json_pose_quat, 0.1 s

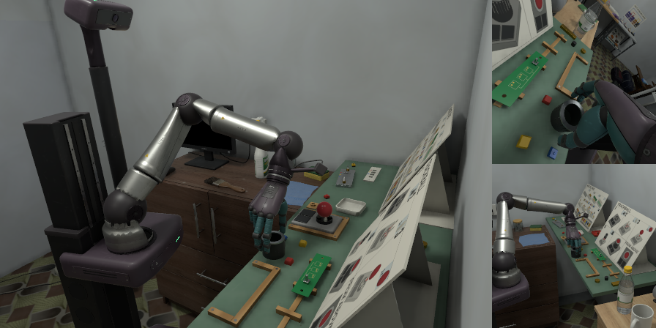R 481 -2 45, 0 0 -100, -33 -95 0, 77, tips 15 1 124, 24 92 126, 6 92 125, -10 41 66, -21 39 59. Base. Camera 630 -694 501, -27 90 -34, 96 27 -6
{"arm": {"position": [0.481, -0.002, 0.045], "rotation": [0.002, 0.986, -0.165, -0.001], "gripper": 0.077, "thumb": [0.015, 0.001, 0.124], "index": [0.024, 0.092, 0.126], "middle": [0.006, 0.092, 0.125], "ring": [-0.010, 0.041, 0.066], "little": [-0.021, 0.039, 0.059]}, "base": [0.000, 0.000, 0.000]}

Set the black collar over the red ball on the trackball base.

{"arm": {"position": [0.481, -0.001, 0.036], "rotation": [0.002, 0.986, -0.165, 0.000], "gripper": 0.076, "thumb": [0.016, 0.001, 0.124], "middle": [0.006, 0.091, 0.125], "ring": [-0.010, 0.041, 0.065], "little": [-0.021, 0.039, 0.060]}}
